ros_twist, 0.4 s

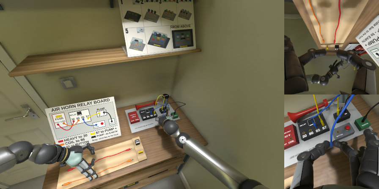R 631 -253 122, 76 -11 -64, -19 -98 -6, 4, tips 0 -13 144, 23 78 145, 0 9 146, -23 78 145. L 444 193 127, 15 -61 -78, 99 13 9, 21, tips 0 20 129, 23 -95 135, 0 -19 131, -23 -103 129. Base. Camera 138 -14 792, 75 -14 -64, -18 -98 0

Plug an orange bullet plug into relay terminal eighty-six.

right_twist: {linear: {x: 0.135, y: -0.064, z: -0.027}, angular: {x: -0.12, y: 0.06, z: -0.11}}
right_gripper: {position: 0.000}
right_thumb: {thumb_x: 0.000, thumb_y: 0.000, thumb_z: 0.000}
right_index: {index_x: 0.000, index_y: 0.000, index_z: 0.000}
right_middle: {middle_x: 0.000, middle_y: 0.000, middle_z: 0.000}
right_ring: {ring_x: 0.000, ring_y: 0.000, ring_z: 0.000}
left_twist: {linear: {x: -0.084, y: 0.226, z: -0.033}, angular: {x: 0.50, y: 0.24, z: 0.05}}
left_gripper: {position: 0.021}
left_thumb: {thumb_x: 0.000, thumb_y: 0.000, thumb_z: 0.000}
left_index: {index_x: 0.000, index_y: 0.000, index_z: 0.000}
left_middle: {middle_x: 0.000, middle_y: 0.000, middle_z: 0.000}
left_ring: {ring_x: 0.000, ring_y: 0.000, ring_z: 0.000}
cmd_vel: {linear: {x: 0.000, y: 0.000}, angular: {z: 0.000}}
